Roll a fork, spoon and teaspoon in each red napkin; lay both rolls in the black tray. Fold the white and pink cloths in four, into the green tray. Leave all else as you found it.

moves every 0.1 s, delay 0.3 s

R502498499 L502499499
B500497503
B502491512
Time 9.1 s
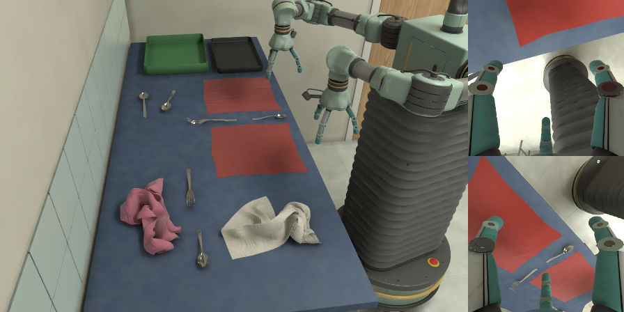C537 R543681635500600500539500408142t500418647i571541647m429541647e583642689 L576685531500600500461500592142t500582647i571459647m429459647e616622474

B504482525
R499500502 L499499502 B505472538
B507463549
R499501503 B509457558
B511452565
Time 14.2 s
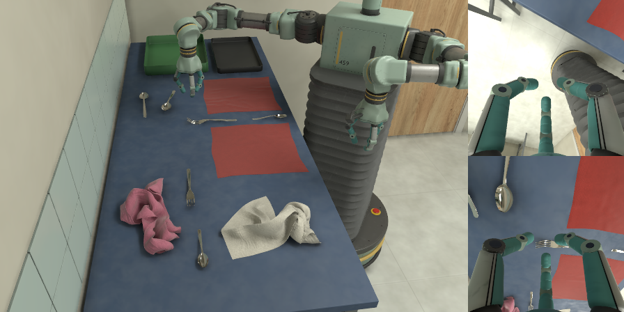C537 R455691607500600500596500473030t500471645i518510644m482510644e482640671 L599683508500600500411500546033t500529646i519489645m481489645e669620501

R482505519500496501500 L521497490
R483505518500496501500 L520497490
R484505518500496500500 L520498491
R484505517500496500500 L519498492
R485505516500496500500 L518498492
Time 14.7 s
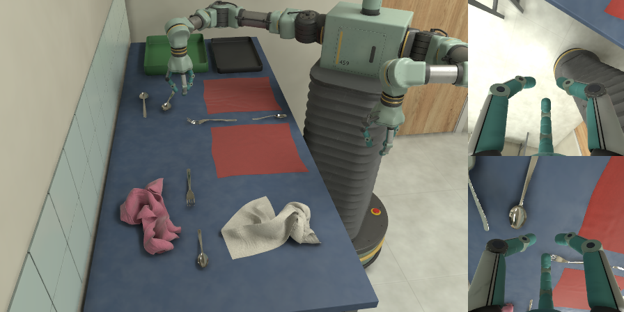C537 R444695617500600500598500481038t500473646i524513646m477513646e484640676 L609682503500600500411500546040t500528646i524486647m476486647e681620502

R487504514500496501500 L516497493
R488504513500497501500 L515498493
R489503512500497500500 L514498494
R489503512 L513498494
R490502511500498500500 L512498494
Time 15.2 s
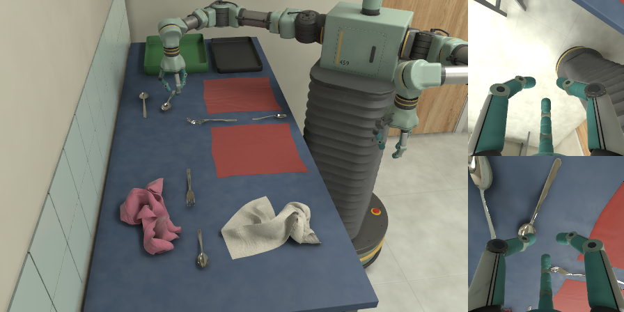C537 R438698623500600500599500487039t500472646i524514646m476514646e484640676 L616681499500600500411500546040t500528646i524486647m476486647e687620504

R491502510500498501500 L512498495
R492502510500497501500 L512498495
R493502509 L511498496
R495500507
R499499503500499500500 L504499499
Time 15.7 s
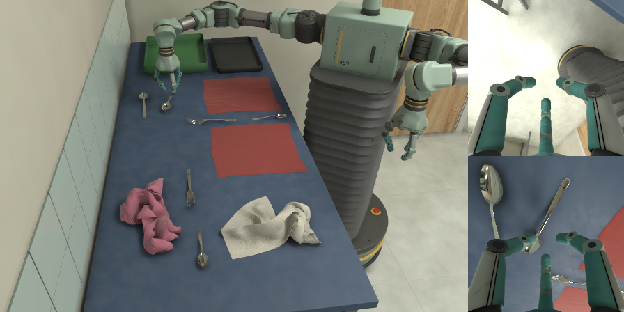C537 R432700628500600500600500490039t500472646i524514646m476514646e484640676 L622681496500600500411500546040t500528646i524486647m476486647e692620505

hold
hold
hold
hold
hold
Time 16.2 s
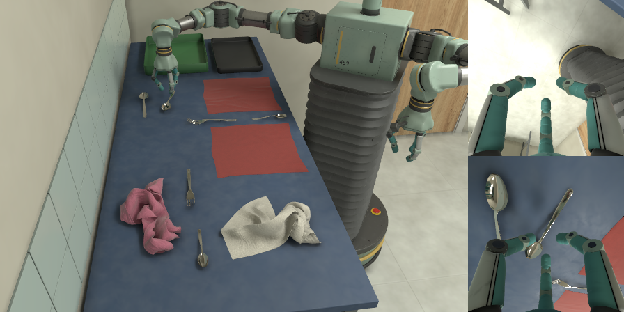C537 R430701631500600500600500493039t500472646i524514646m476514646e484640676 L624681495500600500411500546040t500528646i524486647m476486647e694620506

L502498501
R502497501 L503498501
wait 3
R502503500 L501499501
R502508500
R503514500
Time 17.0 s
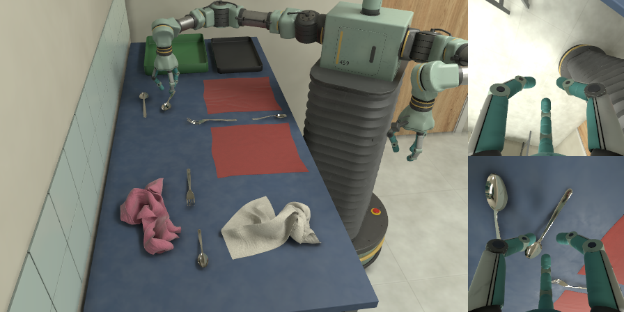C537 R430700631500600500600500493039t500472646i524514646m476514646e484640676 L625680495500600500411500546040t500528646i524486647m476486647e694620506

R503518500
R503520500
R503520500
R502517500
R502513501
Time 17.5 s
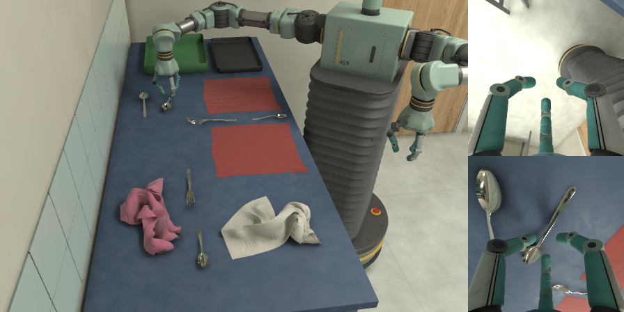C537 R430706631500600500600500493039t500472646i524514646m476514646e484641676 L625680495500600500411500546040t500528646i524486647m476486647e694619506

R502507501
hold
hold
hold
Rt500504500i497499500m503499500
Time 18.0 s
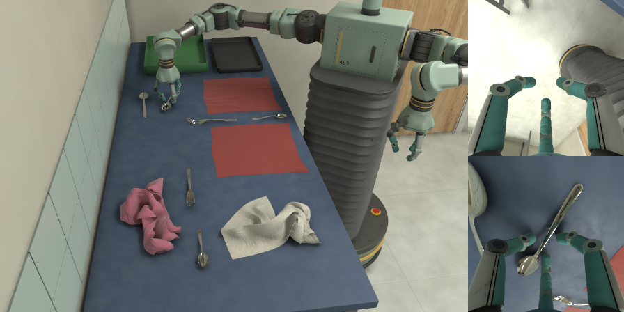C537 R431713631500600500600500493039t500472646i524514646m476514646e484642676 L625680495500600500411500546040t500528646i524486647m476486647e694619506

Rt500505500i496498500m504498500
Rt500505500
Rt500505500i496498500m504498500
Rt500505500i497498500m503498500
Rt500505500i497498500m503498500
Rt500505500i496498500m504498500
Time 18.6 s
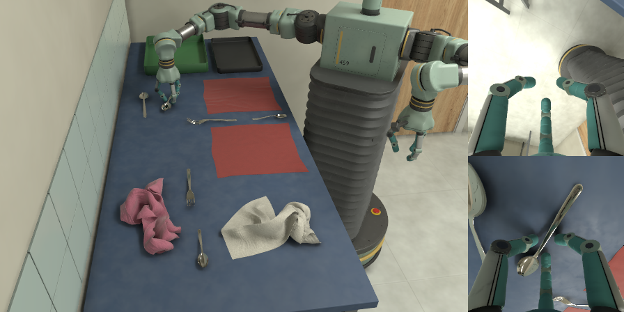C537 R431713631500600500600500493030t500478646i521512646m480512646e484642676 L625680495500600500411500546040t500528646i524486647m476486647e694619506

Rt500505500m504498500
Rt500505500i496498500m504498500
Rt500505500i496498500m504498500
Rt500505500i496498500m504498500
Rt500500499i496497500m504498500
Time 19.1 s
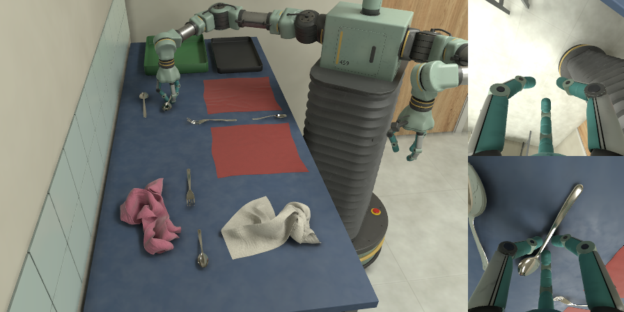C537 R431713631500600500600500493017t500486647i516509646m485509646e484642676 L625680495500600500411500546040t500528646i524486647m476486647e694619506

Rt500499500i501500500m504497500
Rm504497500
Rm504497500
Rt500502499i499499499m501499499
Rt500508496i491494496m507495495
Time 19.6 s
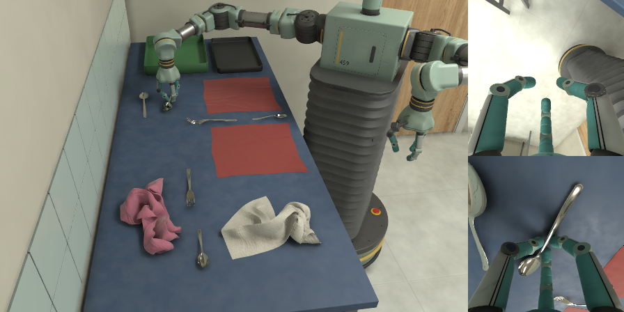C537 R431713631500600500600500493011t500487647i513508647m490506647e484642676 L625680495500600500411500546040t500528646i524486647m476486647e694619506

Rt500514493i484490491m513491490
Rt500511494m513492491
Ri490495494
Rt500507496m510494494
Rt500495502i501501503m499500503
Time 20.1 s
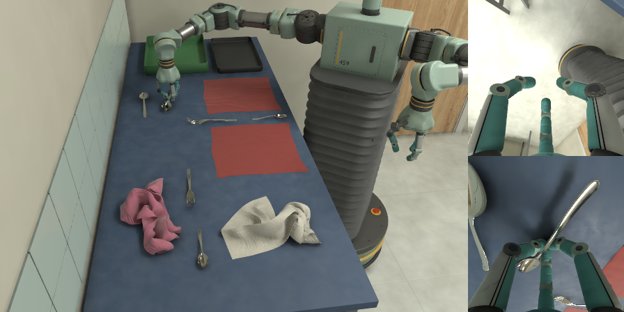C537 R431713631500600500600500493000t500493644i507504644m495503644e484642676 L625680495500600500411500546040t500528646i524486647m476486647e694619506

hold
Ri499500502m501499502
R501497500i496498501
R501492500
R501486500t500501500i497499499m503499499
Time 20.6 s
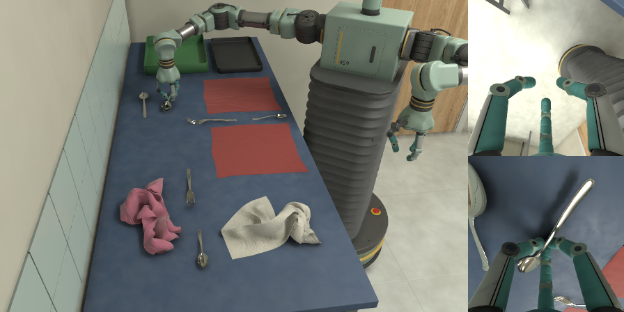C537 R431713631500600500600500493003t500489646i509505646m494503647e484642676 L625680495500600500411500546040t500528646i524486647m476486647e694619506

R501480501t500507497i490495493m512494493
R502477501t500513493i483491487m519490487
R502477501t500516492i480489485m522488484
R502480500
R501487500t500513493
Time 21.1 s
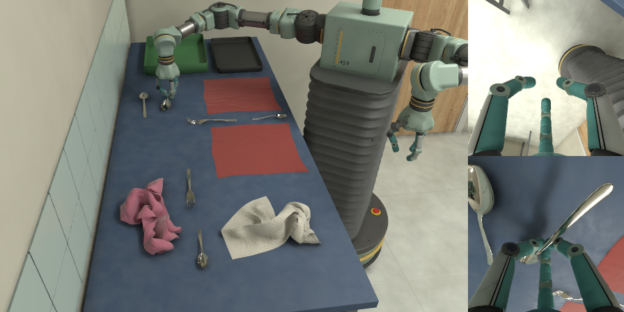C537 R431709631500600500600500493000t500490646i506502646m495501647e484641676 L625680495500600500411500546040t500528646i524486647m476486647e694619506

Rt500508496i486494492m516493490
Rt500504498i491496495m511495494
hold
Rt500505497
R502499501t500506497i489495494m512495493
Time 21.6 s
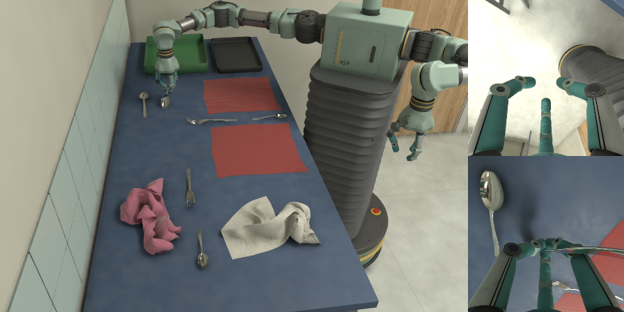C537 R431703631500600500600500493000t500492645i506502646m495501647e485640677 L625680495500600500411500546040t500528646i524486647m476486647e694619506

R502501501m513494492
R502504501t500507497i489495493
R501508500i488495493
R501510500t500507496m514494491
R501512500t500508496i487494492m515493491
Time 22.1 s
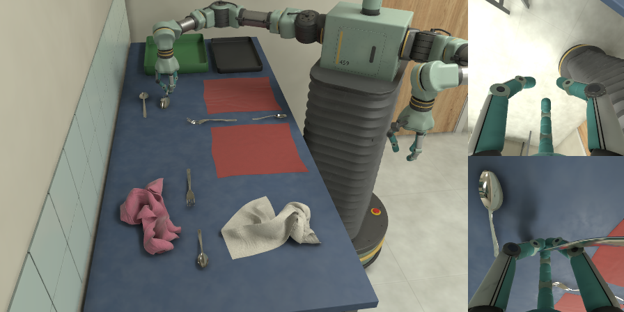C537 R431703631500600500600500493000t500491646i506502646m495501647e485640677 L625680495500600500411500546040t500528646i524486647m476486647e694619506

R502513501
R502513501
R502512501t500509495i486493491m515493490
R501510500
R501507500t500506497i489495494m512494492
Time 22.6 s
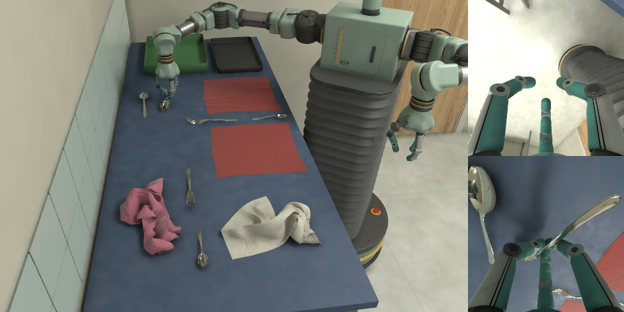C537 R431709631500600500600500493000t500491646i506502646m495501647e484641676 L625680495500600500411500546040t500528646i524486647m476486647e694619506

R501504500i490496494m511495493
hold
hold
hold
Rt500494499i504503500m496504500
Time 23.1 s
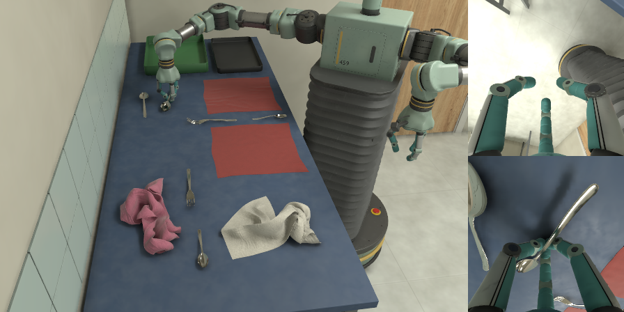C537 R431714631500600500600500493000t500491646i506503646m495502647e484642676 L625680495500600500411500546040t500528646i524486647m476486647e694619506

hold
Rt500494499
Rt500491501m497502500
Rt500490502
Rt500489502
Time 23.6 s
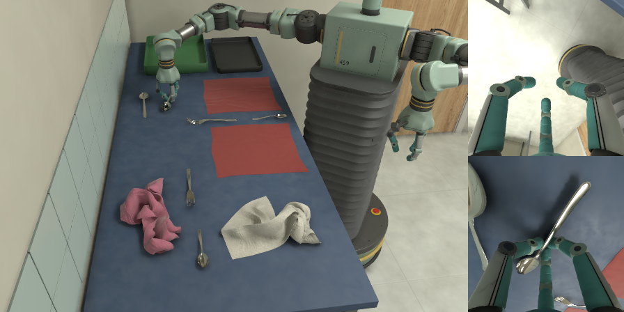C537 R431714631500600500600500493006t500486645i509505646m492505647e484642676 L625680495500600500411500546040t500528646i524486647m476486647e694619506

hold
hold
hold
Rt500499500
hold
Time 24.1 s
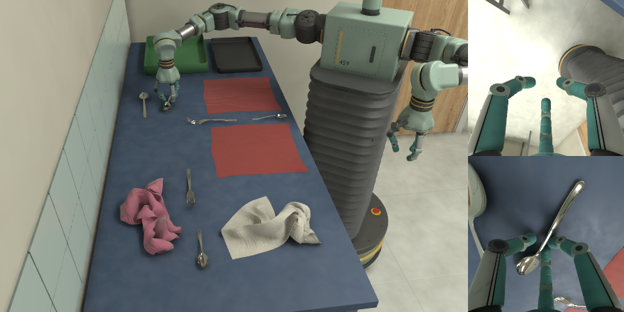C537 R431714631500600500600500493018t500472647i510506646m490506647e484642676 L625680495500600500411500546040t500528646i524486647m476486647e694619506

hold
R505498498500499500500
R507498496
R506497495
R503497495
R501497496
R499497498
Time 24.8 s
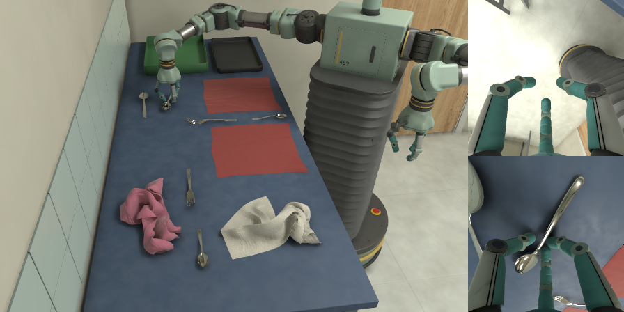C537 R432714630500600500600500494018t500472647i510506646m490506647e484642676 L625680495500600500411500546040t500528646i524486647m476486647e694619506

hold
hold
hold
R500498500
R498498500
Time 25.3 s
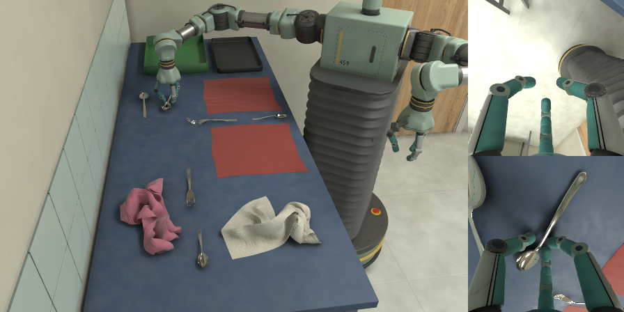C537 R432713629500600500600500494018t500472647i510506646m490506647e484642675 L625680495500600500411500546040t500528646i524486647m476486647e694619506

hold
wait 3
Rt500505502
Rt500506501
Rt500507501
Rt500510499
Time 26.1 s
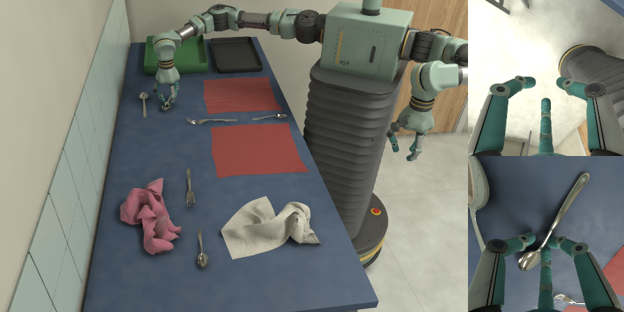C537 R431713628500600500600500494018t500472647i510506646m490506647e484642674 L625680495500600500411500546040t500528646i524486647m476486647e694619506

Rt500510498
Rt500511497
Rt500511497
Rt500511497
Rt500510497
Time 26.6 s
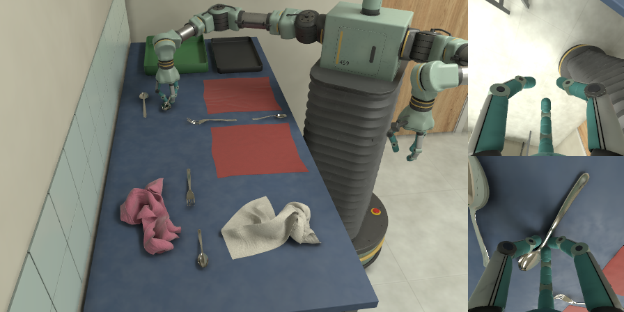C537 R431713628500600500600500494010t500484647i510506646m490506647e484642674 L625680495500600500411500546040t500528646i524486647m476486647e694619506

Rt500510496m500498499
Rt500511495i500497500m501496498
Rt500512494i500495500m501494498
Rt500513493i500492500m502492498
hold
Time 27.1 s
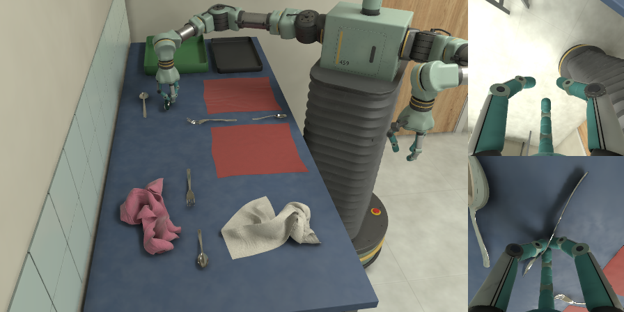C537 R431713628500600500600500494005t500495645i510508647m489508647e484642674 L625680495500600500411500546040t500528646i524486647m476486647e694619506

R501495501t500498500i498500499m501500500
R501492501i498503498
R501488501i498506499
R502487500t500499500i498502499
R502485500i498499500
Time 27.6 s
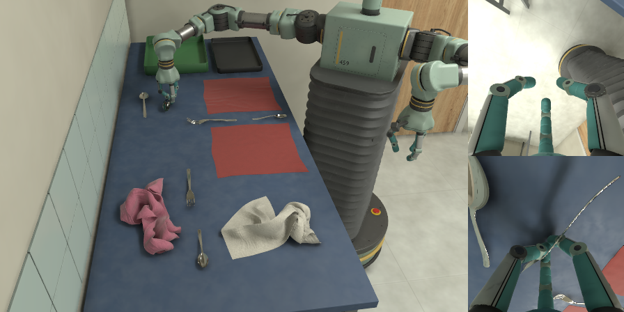C537 R431713628500600500600500494002t500501642i512504648m488506647e484642674 L625680495500600500411500546040t500528646i524486647m476486647e694619506

R502486501
R501487501
R501489500i499498499
hold
hold
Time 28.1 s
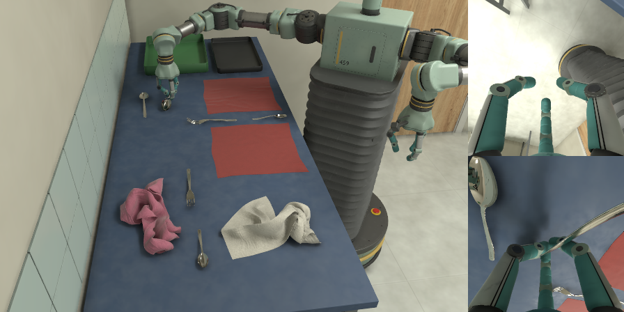C537 R431708629500600500600500494002t500499643i511507647m488506647e484641675 L625680495500600500411500546040t500528646i524486647m476486647e694619506

R502498501
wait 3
R503497499
R505495497
R506494495
R507494495
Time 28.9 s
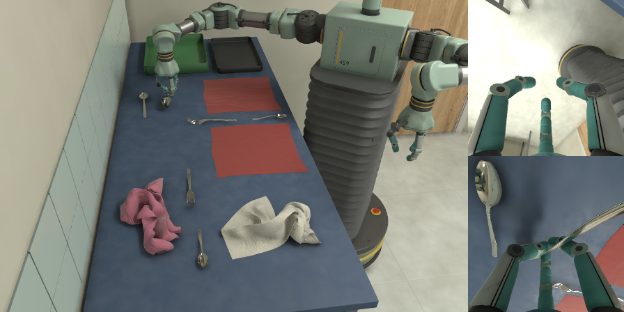C537 R431705629500600500600500494002t500499643i511507647m488506647e484641675 L625680495500600500411500546040t500528646i524486647m476486647e694619506

R508494494
R509493494500499500500
R509493493
R510493492
R512494490
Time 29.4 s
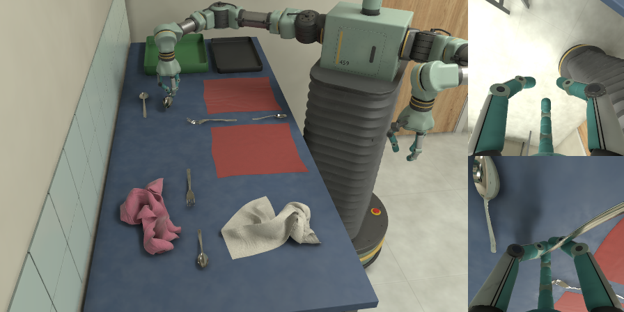C537 R433704626500600500600500494002t500499643i511507647m488506647e484641675 L625680495500600500411500546040t500528646i524486647m476486647e694619506

R514494489499499500500
R516495488
R517496488500498500500
R520497486500498500500
R521498484500497500500
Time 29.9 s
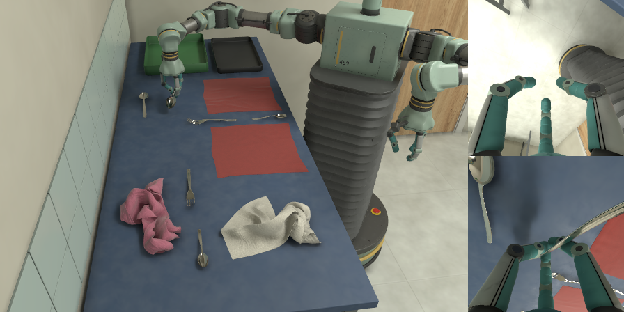C537 R437702622500600500600500495002t500499643i511507647m489506647e484640675 L625680495500600500411500546040t500528646i524486647m476486647e694619506

R523498482500497500500
R525498481500497500500
R527498480500497500500
R528498478500497500500
R530499477500497500500
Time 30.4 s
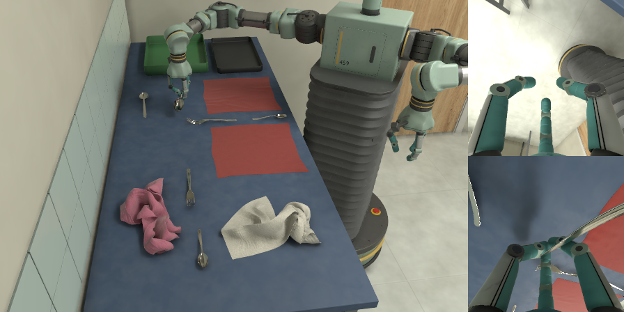C537 R446701615500600500600500499002t500499643i511507647m489506647e484641675 L625680495500600500411500546040t500528646i524486647m476486647e694619506

R531499476500497500500
R532499475500496500500e494503485
R533498474499496500500
R534497473499496500500
R535498473500496500500
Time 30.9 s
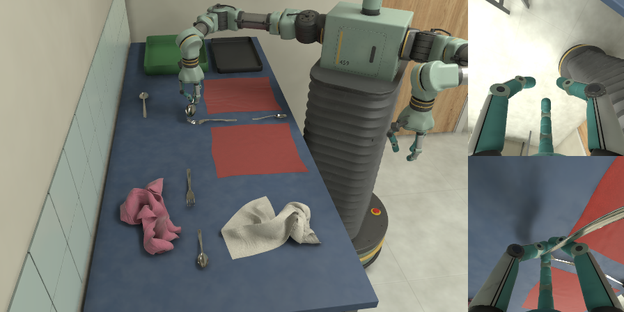C537 R458701605500600500600500503002t500499643i511507647m489506647e482642671 L625680495500600500411500546040t500528646i524486647m476486647e694619506

R536498472500496500500
R535499473500496500500
R524499482
hold
R503498499
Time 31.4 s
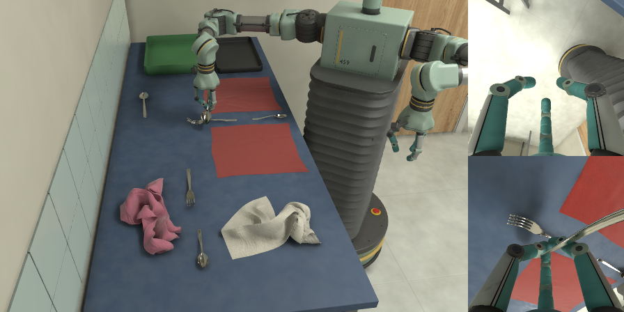C537 R474701592500600500600500510002t500499643i511507647m489506647e480645663 L625680495500600500411500546040t500528646i524486647m476486647e694619506

hold
hold
R513498490500498500500e497499488
R526498480500497500500
R535498472500496500500
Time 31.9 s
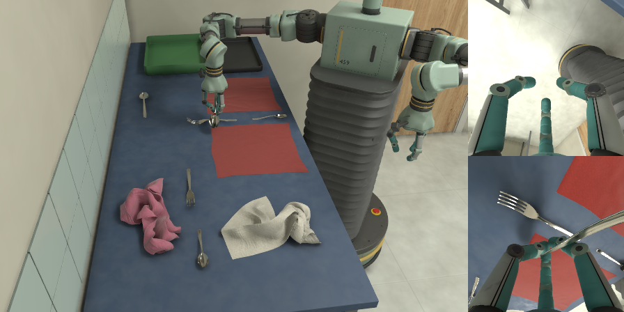C537 R479701587500600500599500512002t500499643i511507647m489506647e479646658 L625680495500600500411500546040t500528646i524486647m476486647e694619506

R536498472500496500500
R536499472500496500500
R534499474500496500500
R533498475500496500500
R532498476500496499500
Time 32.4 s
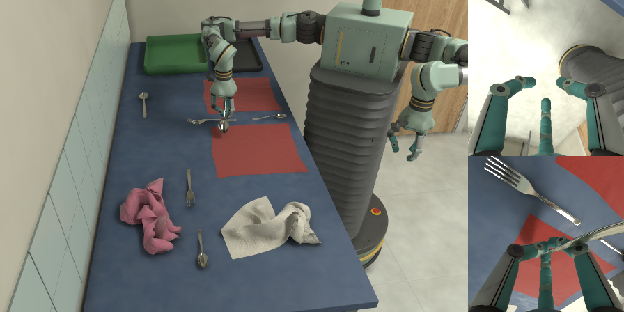C537 R490701579500600500599500516002t500499643i511507647m489506647e478647648 L625680495500600500411500546040t500528646i524486647m476486647e694620506

R530498476499496500500
R529499477499497500500
R527499479500497500500
R526499480500497500500
R524499482500497500500
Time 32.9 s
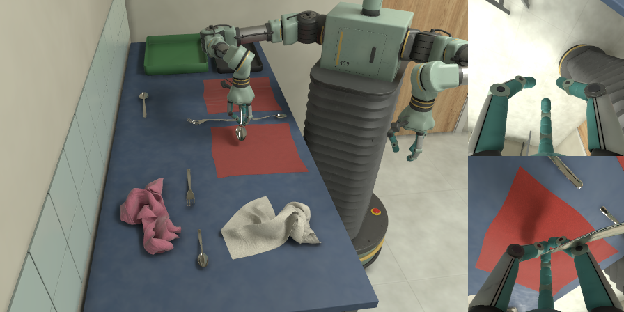C537 R505701567500600500597500523002t500499643i511507647m489506647e478650631 L625680495500600500411500546040t500528646i524486647m476486647e694620506

R522499483
R520500485
R518501486500499500500
R517502488
R515502489499499500500
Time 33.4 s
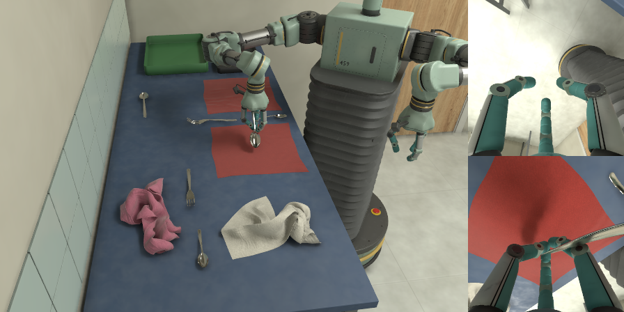C537 R516701557500600500596500527002t500499643i511507647m489506647e481652617 L625680495500600500411500546040t500528646i524486647m476486647e694620506

R513501490
R512501491
R510501492
R509502493
R508501494
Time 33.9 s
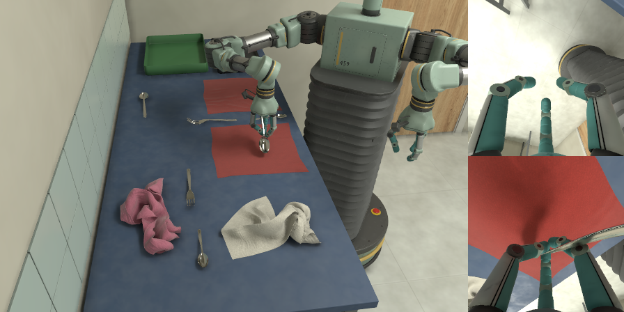C537 R524702550500600500596500528002t500499643i511507647m489506647e484653607 L625680495500600500411500546040t500528646i524486647m476486647e694620506

R508501495
R507500495
R506500496
R504500497
hold
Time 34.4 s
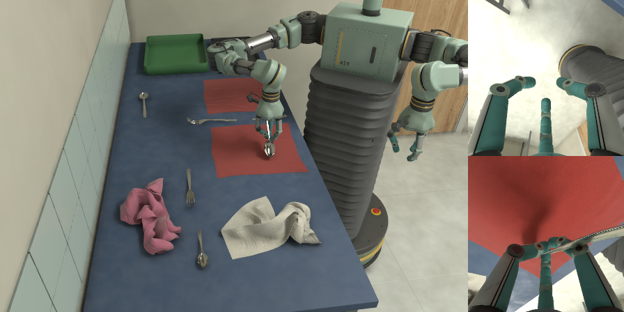C537 R528703547500600500596500528002t500499643i511507647m489506647e486654603 L625680495500600500411500546040t500528646i524486647m476486647e694620506

hold
hold
hold
hold
R500499502
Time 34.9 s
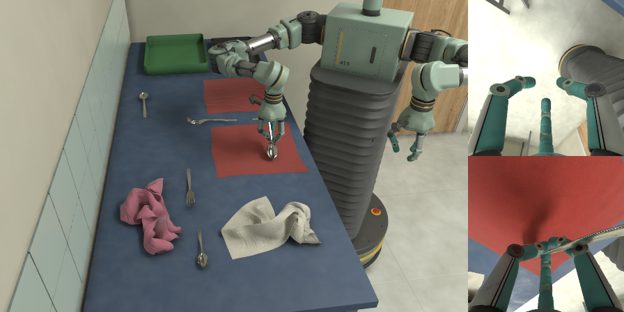C537 R529704545500600500596500528002t500499643i511507647m489506647e487655601 L625680495500600500411500546040t500528646i524486647m476486647e694620506

R499499502
hold
hold
hold
R500501502
R500504502
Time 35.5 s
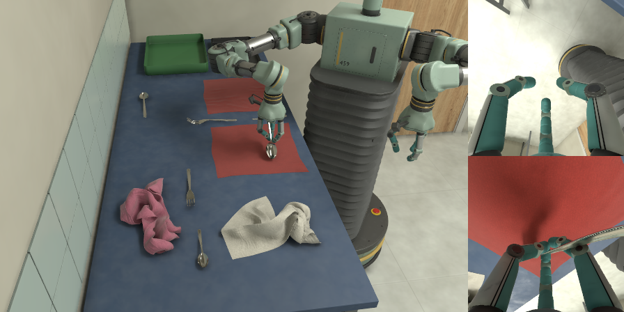C537 R529704546500600500596500528002t500499643i511507647m489506647e487655602 L625680495500600500411500546040t500528646i524486647m476486647e694620506

R500507502
R500509502
R500510503
R501511504
R501511504
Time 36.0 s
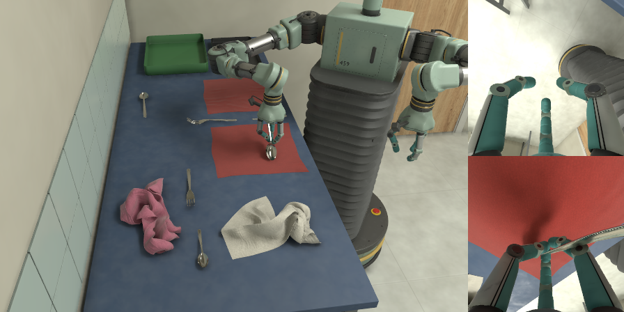C537 R529706546500600500596500528002t500499643i511507647m489506647e487656602 L625680495500600500411500546040t500528646i524486647m476486647e694620506

R500510503
R500509502
R500507502
hold
hold
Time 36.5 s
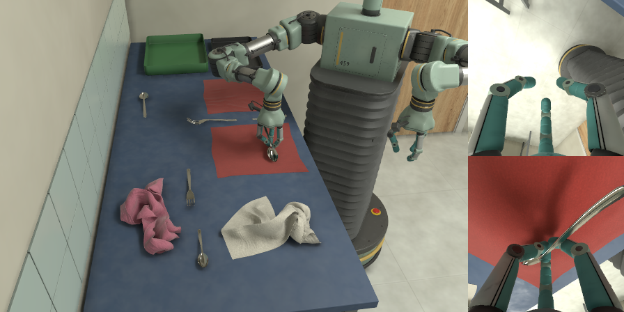C537 R529711547500600500596500528002t500499643i511507647m489506647e487659603 L625680495500600500411500546040t500528646i524486647m476486647e694620506

hold
Rt500487504i502501500m499501500
Rt500479504i509505500m492505500
Rt500476503i513507500m487508500
hold
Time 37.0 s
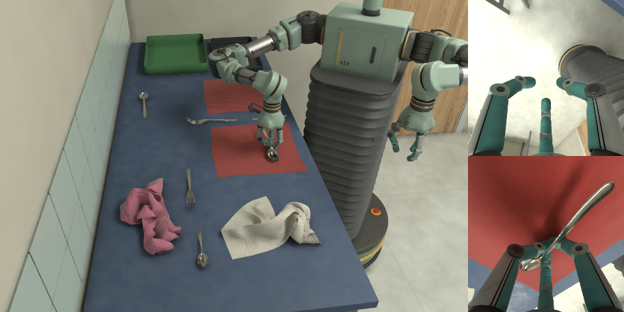C537 R528713547500600500596500528002t500498643i511507647m489506647e487660604 L625680495500600500411500546040t500528646i524486647m476486647e694620506

hold
hold
hold
hold
hold
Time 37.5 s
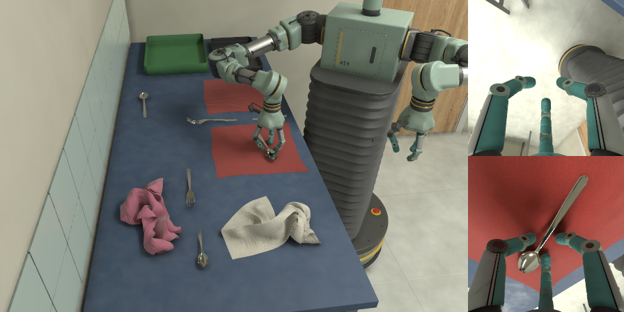C537 R528713547500600500596500528039t500472647i523514647m476514647e487660604 L625680495500600500411500546040t500528646i524486647m476486647e694620506

hold
R500492501
R500484502
R499476502
R499472502
R499473502
R499477502
R500485502
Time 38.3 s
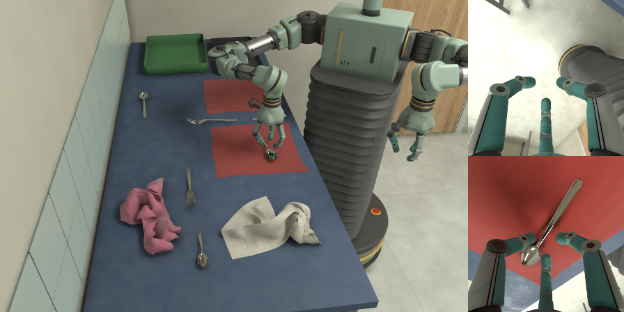C537 R528707547500600500596500528040t500472647i524514647m476514647e487658604 L625680495500600500411500546040t500528646i524486647m476486647e694620506

hold
hold
hold
R493499506t500497500i503502500m497502500
R485499512t500492500i507504500m493504500
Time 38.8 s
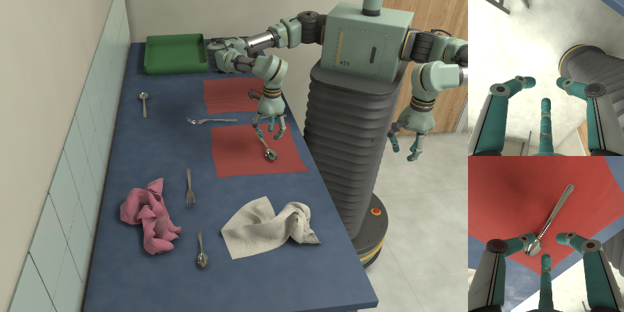C537 R528700548500600500596500528040t500472647i524514647m476514647e486652603 L625680495500600500411500546040t500528646i524486647m476486647e694620506

R479499516
R478498518
R478498519500501501500
R477498519
R475498520
R473498521500500501500
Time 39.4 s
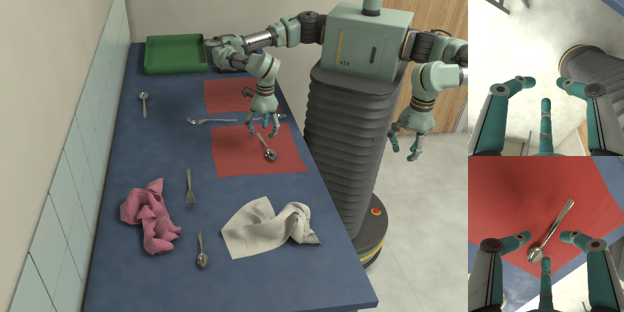C537 R521700552500600500596500528054t500464647i530517647m469518647e483651611 L625680495500600500411500546040t500528646i524486647m476486647e694620506

R471498523500501501500
R469498525500501502500
R467498527
R465498528
R462498530500501501500
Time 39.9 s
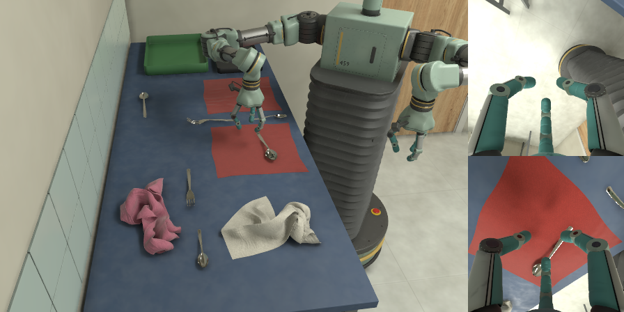C537 R508700563498600500596502526056t500464647i531518647m469518647e478649628 L625680495500600500411500546040t500528646i524486647m476486647e694620506

R460497531
R459497532499501502500
R458497533499501502500
R456497534500501502500
R455497535500501502500
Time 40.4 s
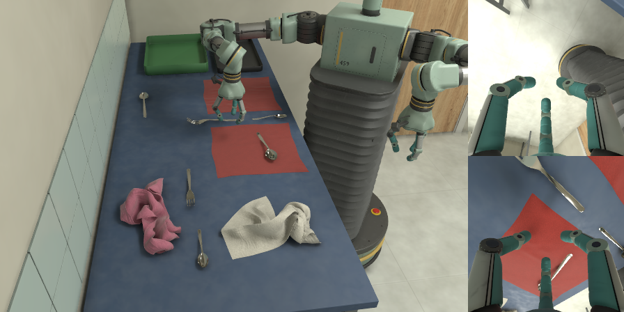C537 R492699575497600499597503526056t500464647i531518647m469518647e477646643 L625680495500600500411500546040t500528646i524486647m476486647e694620506

R454498536500501502500
R455498536500501502500
R455497536500501502500
R455497535500501502500
R455497535500502502500
